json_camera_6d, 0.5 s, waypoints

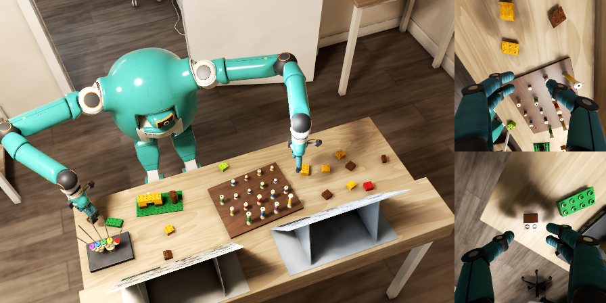R -557 243 1792, 5 61 79, 84 41 -36, 52, tips 0 -35 146, 12 34 146, -12 34 146. L 276 42 1780, 7 61 79, -4 79 -61, 52, tips 0 35 146, 12 -34 147, -12 -34 146. Base. Camera 2362, -6 -61 -79
{"right": {"position": [-0.557, 0.243, 1.792], "rotation": [0.542, -0.683, 0.489, 0.839, 0.405, -0.363], "gripper": 0.052, "thumb": [0.000, -0.035, 0.146], "index": [0.012, 0.034, 0.146], "middle": [-0.012, 0.034, 0.146]}, "left": {"position": [0.276, 0.042, 1.780], "rotation": [0.997, -0.006, -0.078, -0.043, 0.794, -0.606], "gripper": 0.052, "thumb": [0.000, 0.035, 0.146], "index": [0.012, -0.034, 0.147], "middle": [-0.012, -0.034, 0.146]}, "base": [0.000, 0.000, 0.000]}

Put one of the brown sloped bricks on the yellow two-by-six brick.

{"right": {"position": [-0.555, 0.249, 1.801], "rotation": [0.540, -0.684, 0.490, 0.840, 0.403, -0.364], "gripper": 0.052, "thumb": [0.000, -0.035, 0.145], "index": [0.012, 0.034, 0.146], "middle": [-0.012, 0.034, 0.146]}, "left": {"position": [0.275, 0.042, 1.780], "rotation": [0.997, -0.006, -0.079, -0.043, 0.794, -0.606], "gripper": 0.052, "thumb": [0.000, 0.035, 0.146], "index": [0.012, -0.034, 0.146], "middle": [-0.012, -0.034, 0.146]}, "base": [0.000, 0.000, 0.000]}
